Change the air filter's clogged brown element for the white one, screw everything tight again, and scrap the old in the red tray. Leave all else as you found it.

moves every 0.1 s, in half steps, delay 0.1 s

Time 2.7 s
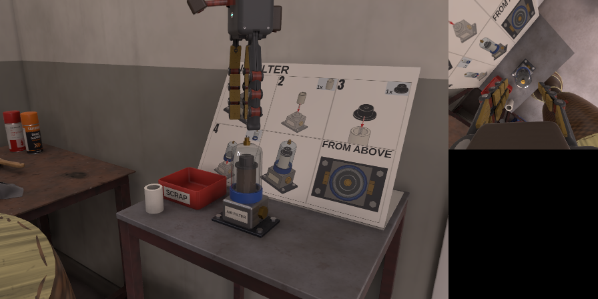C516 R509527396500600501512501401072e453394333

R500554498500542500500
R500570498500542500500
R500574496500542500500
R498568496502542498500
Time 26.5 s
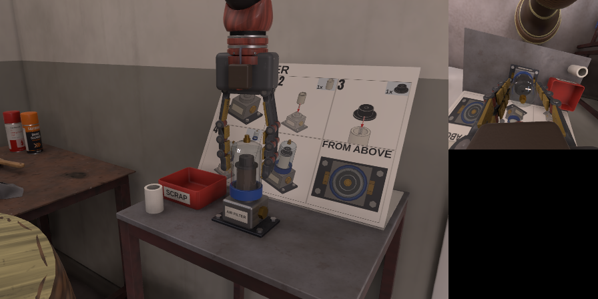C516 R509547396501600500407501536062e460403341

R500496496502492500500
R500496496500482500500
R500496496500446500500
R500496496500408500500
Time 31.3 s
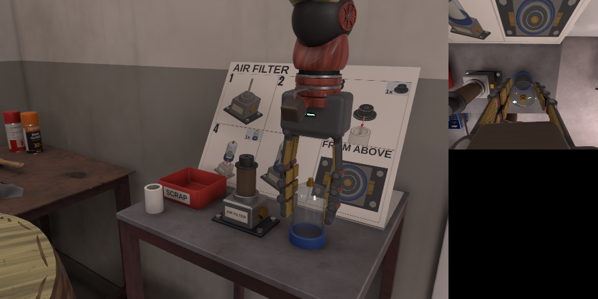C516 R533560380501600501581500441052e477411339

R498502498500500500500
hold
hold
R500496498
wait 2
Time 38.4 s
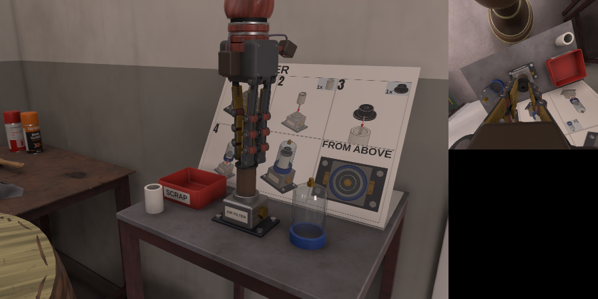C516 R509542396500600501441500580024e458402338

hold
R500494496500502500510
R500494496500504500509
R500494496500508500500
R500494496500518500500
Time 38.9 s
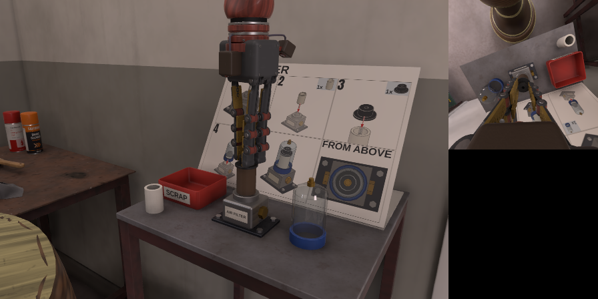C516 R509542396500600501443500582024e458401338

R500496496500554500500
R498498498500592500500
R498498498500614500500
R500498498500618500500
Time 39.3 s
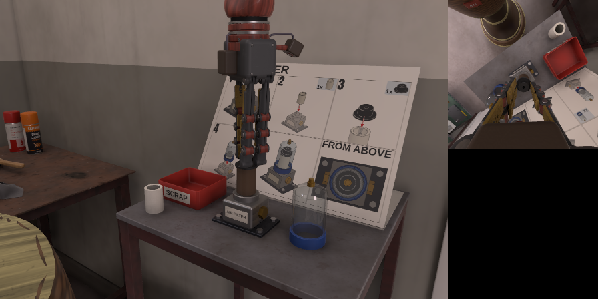C516 R509542396500600501483499598033e458401338

R500498498502620500500
R500496498502620500500
R500496496500618500500
R500496496500618500500
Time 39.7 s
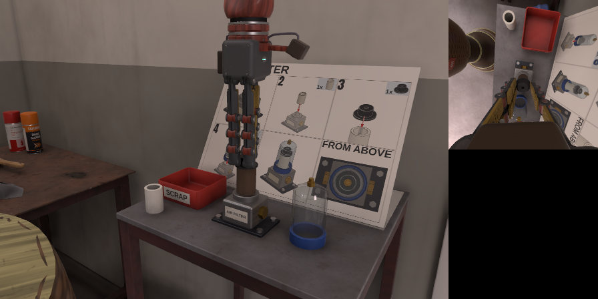C516 R509542396501600501569499572033e458401338

R498498498500618500500
R498496498500618500500
R500496496500618502500
R500496496502618500500
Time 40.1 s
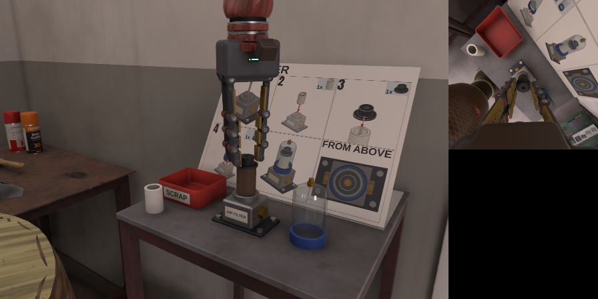C516 R509542396501600500600499509033e458402338

R500498496502618500500
R498498498500618500500
R500496498500618502500
R500496498500618500500
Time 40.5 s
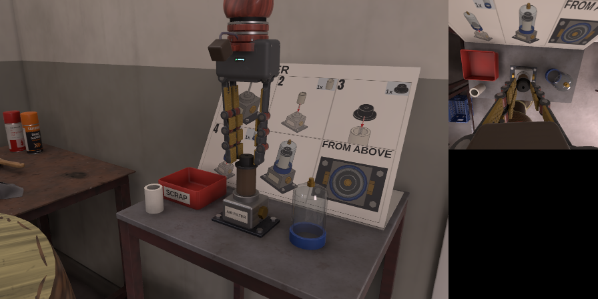C516 R509542396501600501574500433033e458402338

R500496496500618500500
R498498496502618500500
R500496496502618500500
R500496496500618500500
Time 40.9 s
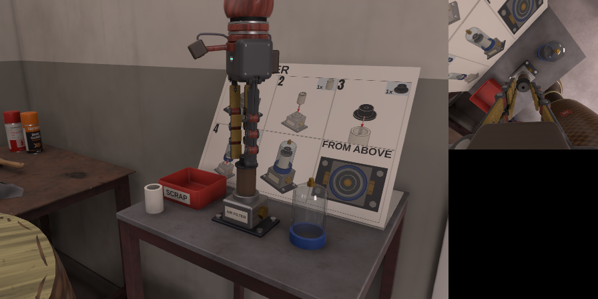C516 R509542396501600501500501400033e458402338

R500496498500618500500
R500498498500618500500
R500498498502618500500
R500496498502620500500
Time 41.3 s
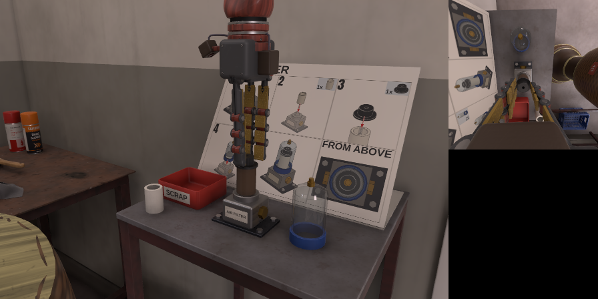C516 R509542396501600500427501432033e458402338

R498496496502620500500
R498496496500618500500
R498498496500618500500
R500496498500610500500
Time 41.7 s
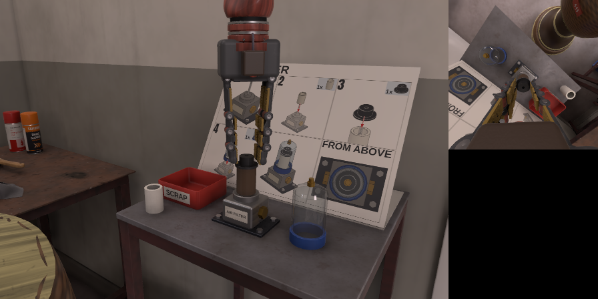C516 R509542396501600500400501508033e458402338

R500496498502572500500
R500496498502530500500
hold
hold
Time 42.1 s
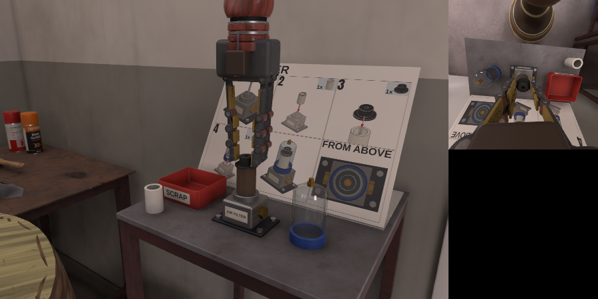C516 R509542396501600501413500549033e458402338

R500498498500498500483
hold
R500496496500498500500
R500496496500496500500
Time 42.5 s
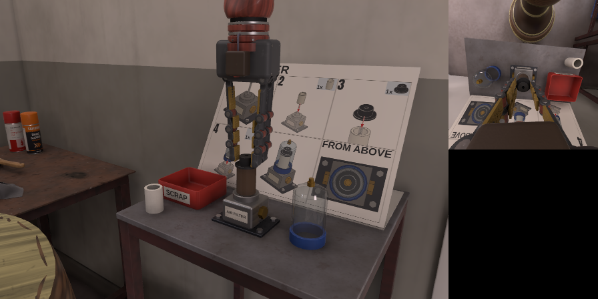C516 R509542396501600501412500548032e458402338

R500496496500492500500
R498498498500480500500
R500498498500446500500
R500496498500408500500
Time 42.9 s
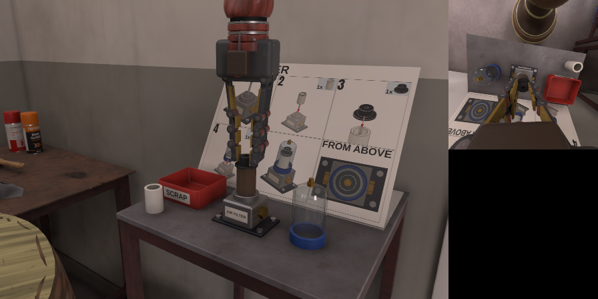C516 R509542396500600501405500532024e458402338

R500496498500386500500
R500496498500382500500
R500496498500382500500
R500496498500382500500
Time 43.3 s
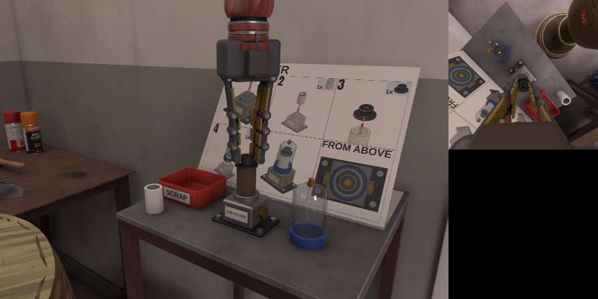C516 R509542396500600501411501454024e458402338

R500496498500382500500
R500496498500382500500
R500496498500382500500
R500496498500382500500
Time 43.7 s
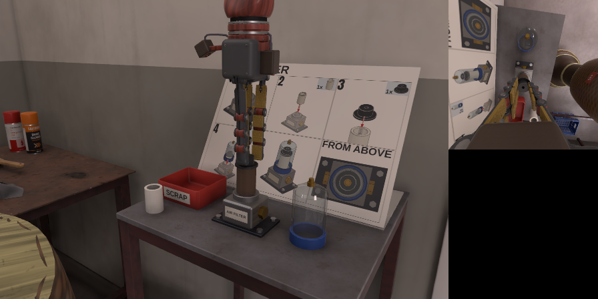C516 R509542396500600501474501404024e458402338

R500496498500382500500
R500496498500382500500
R500496498500382500490
R500496498500382500500
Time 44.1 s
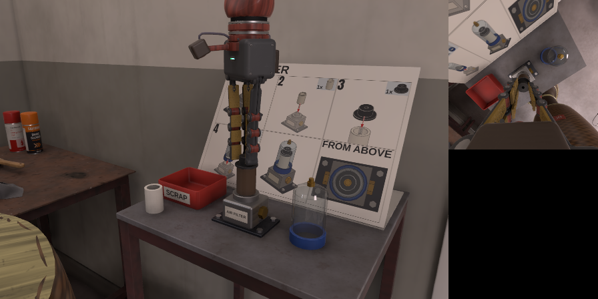C516 R509542396500600501553500415024e458402338

R500496498500382500500
R500496498500382500500
R500496498500380500500
R500496498500380500500
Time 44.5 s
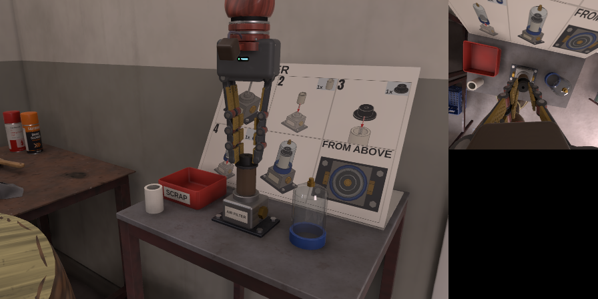C516 R509542396500600501598500482024e458402338

R500496498500382500500
R498496498500382500500
R500496498500382500500
R500496498500382500500
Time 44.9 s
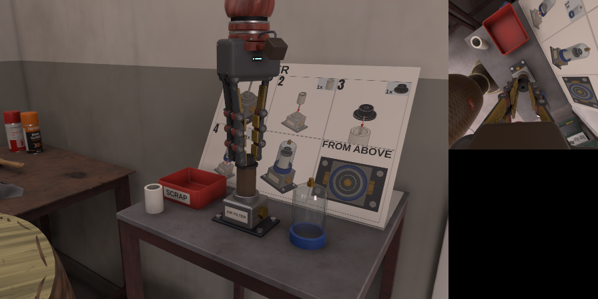C516 R509542396500600500573500568024e458402338

R500496496502382500500
R500496496502382500500
R500496496500382500500
R500496498500382498500
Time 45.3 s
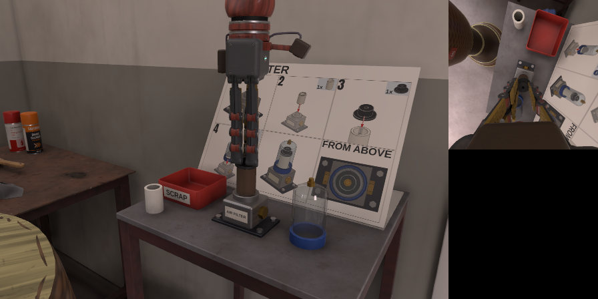C516 R509542396500600501510500599024e458402338

R500496496500382498500
R500496496500388498500
R500496496500426500500
hold
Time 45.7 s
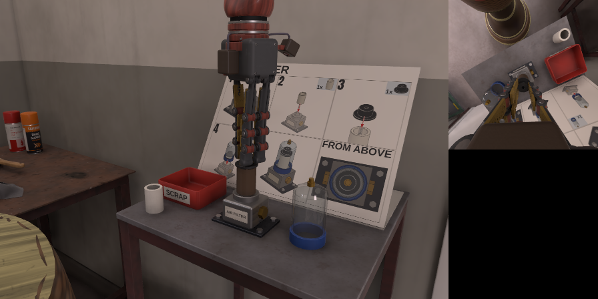C516 R509542396500600500442500582024e458402338

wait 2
R500496498500502500510
R500496498500502500509
R500496498502508500500
R500496496502520500500
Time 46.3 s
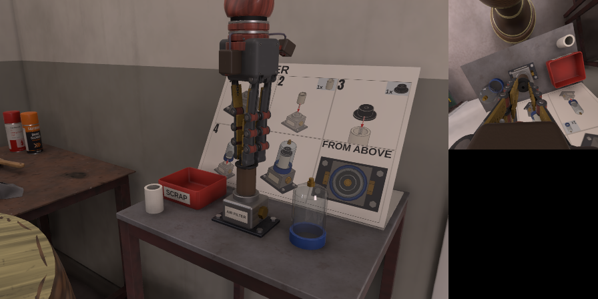C516 R509542396500600501442500582026e458402338

R500496496500554500500
R500498496500592500500
R498498498500614500500
R498498498500618500500
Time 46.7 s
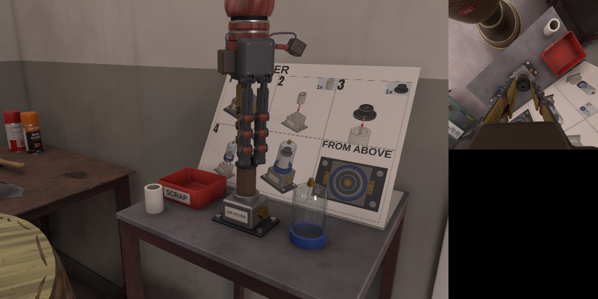C516 R509542396500600501493499600033e458402338

R498496498500618500500
R500496496500618500500
R500496496500618500500
R500496496500618500500
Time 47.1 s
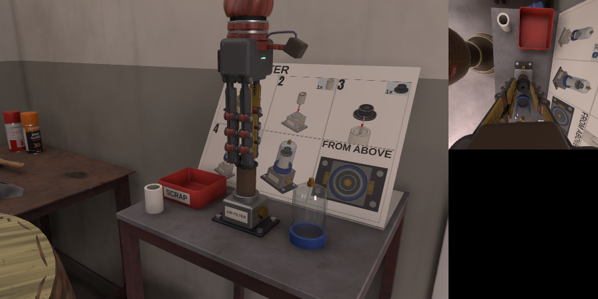C516 R509542396501600501569499573033e457402338

R500496498500618500500
R500498498502618500500
R500498498502618500500
R500498496500618500500
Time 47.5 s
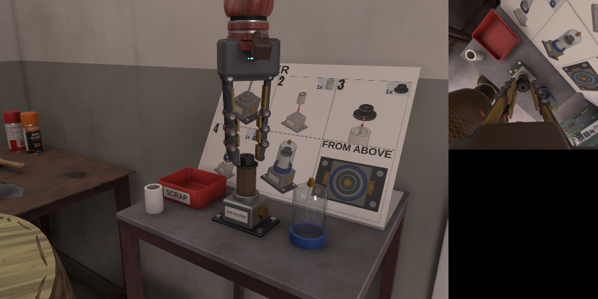C516 R509542396501600501600499499033e457402338

R500496496500618502500
R500496498500618502500
R500496498500620500500
R498496498500620500500
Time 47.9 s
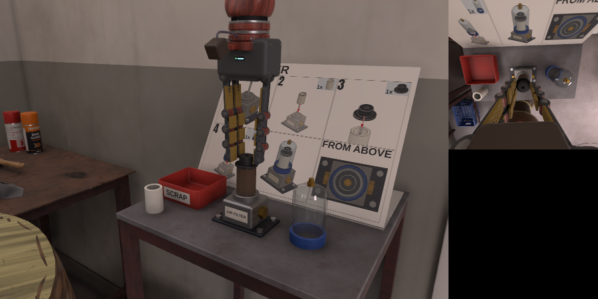C516 R510542396500600500567500425033e458402338

R498498496502618500500
R500496496502618500500
R500496496500618500500
R500496498500618500500
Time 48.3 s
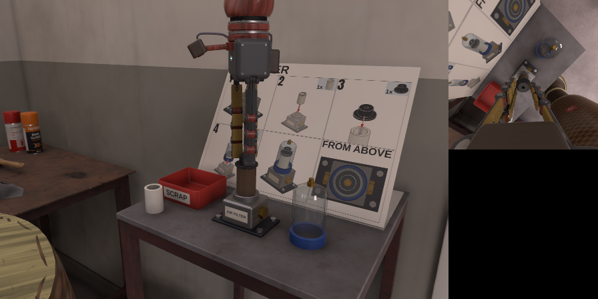C516 R509542396500600501480501402033e458402338

R498498498500618500500
R500498498500618500500
R500496496500618500500
R500496496502618500500
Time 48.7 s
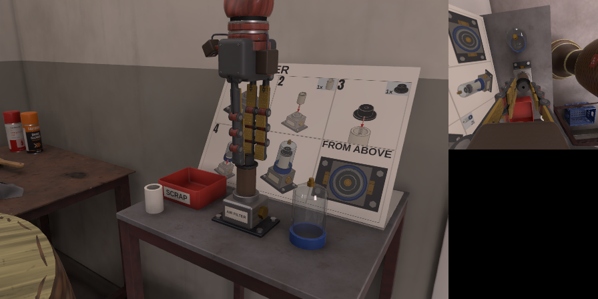C516 R509542396500600500420501440033e458402338

R498496496502618500500
R498496496500618500500
R500496498500618500500
R500498498500610500500
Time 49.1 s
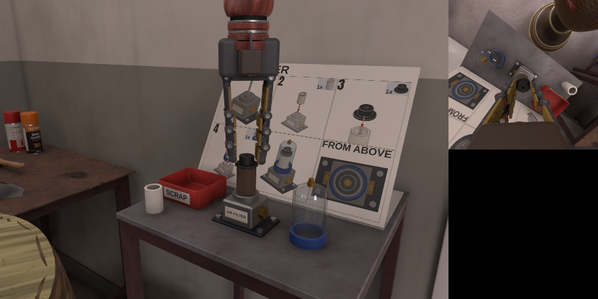C516 R509542396500600500402500518033e458402338

R500498498502572500500
R500498498502530500500
R500496498500506500500
hold
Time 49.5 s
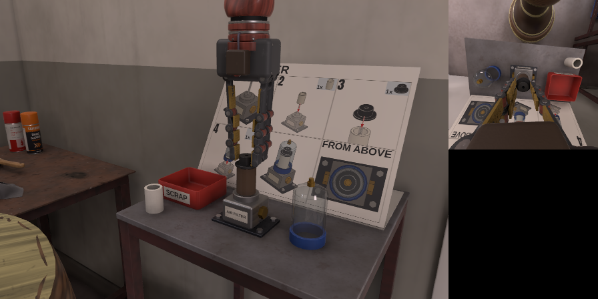C516 R509542396500600501413500549033e458402338

hold
hold
R498496496500498500483
hold
R498496496502498500500
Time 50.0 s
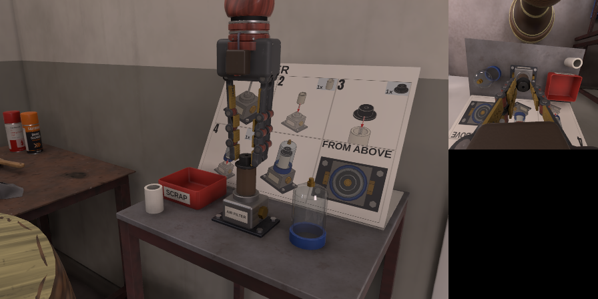C516 R509542396500600500412500548033e458402338

R500498496502496500500
R500498496500492500500
R500498498500482500500
R500498498500446500500
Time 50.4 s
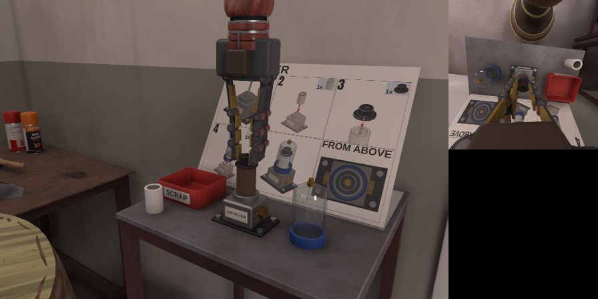C516 R509542396500600501409500542024e458402338

R500496496500408500500
R500496496500386500500
R500496496500382498500
R500496498500382498500
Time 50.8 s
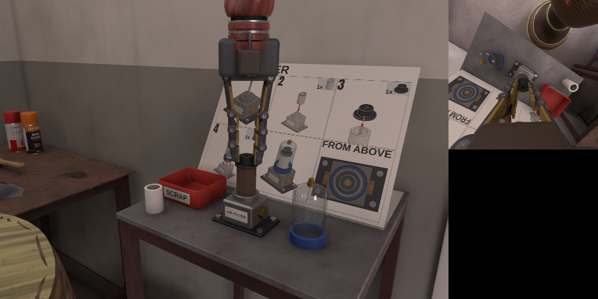C516 R509542396500600501401500483024e457402338

R500496498500382500500
R500496498500382500500
R500496498500382500500
R500496498500382500500
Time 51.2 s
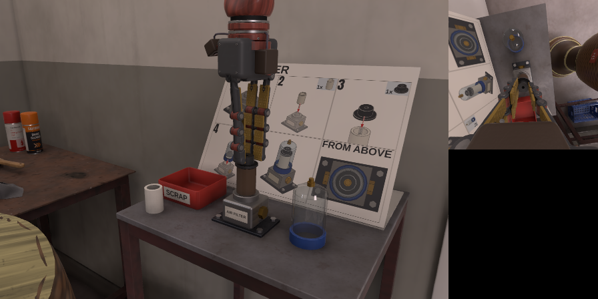C516 R509542396500600501446501416024e458402338

R500496498500382500500
R500496498500382500500
R500496498500382500500
R500496498500382500500
